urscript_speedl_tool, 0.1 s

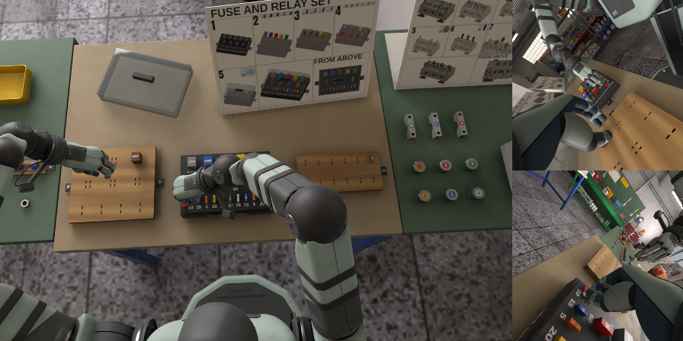R -171 971 240, -7 100 -1, -100 -7 -5, 0, tips 13 38 104, 20 43 106, 5 42 105, -8 34 53. L -372 904 285, 5 100 -2, -100 5 -1, 14, tips 12 -26 104, 20 -53 105, 6 -53 105, -8 -34 55. Base. Camera 1897, -1 95 31, 100 1 0

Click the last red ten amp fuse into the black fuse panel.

speedl(in_tool([-0.003, -0.006, 0.021, 0.00, 0.00, 0.00]), a=5) # right
rq_move(255) # right
set_thumb([0.000, 0.000, 0.000]) # right
set_index([0.000, 0.000, 0.000]) # right
set_middle([0.000, 0.000, 0.000]) # right
set_ring([0.000, 0.000, 0.000]) # right
speedl(in_tool([0.000, 0.000, 0.000, 0.00, 0.00, 0.00]), a=5) # left
rq_move(212) # left
set_thumb([0.000, 0.000, 0.000]) # left
set_index([0.000, 0.000, 0.000]) # left
set_middle([0.000, 0.000, 0.000]) # left
set_ring([0.000, 0.000, 0.000]) # left
set_base([0.000, 0.000, 0.00])
